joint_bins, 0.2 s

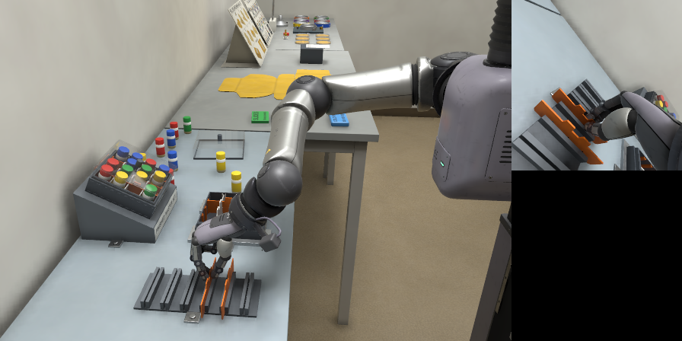R joints 82 9 82 94 -142 -82 94, 504 125 37, 9 0 -100, 100 -1 9, 0, tips 13 32 105, 20 45 105, 5 44 106, -8 34 55. Torso joints 723. Base. Camera 367 752 533, 9 -90 -43, -100 -9 0

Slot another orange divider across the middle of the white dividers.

133 129 131 131 133 124 126 1 128 128 128 128 129 128 128 129 128 128 128 128 128 128 128 128
